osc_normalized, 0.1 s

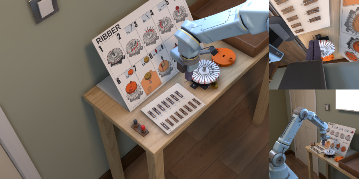R 589 91 855, 1 1 -100, 99 -13 1, 0. Camera 4 796 1887, 51 -40 -77, -69 -72 -8

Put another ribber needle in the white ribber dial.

[0.033, -0.110, 0.000, -0.003, 0.012, 0.266, 1.00]
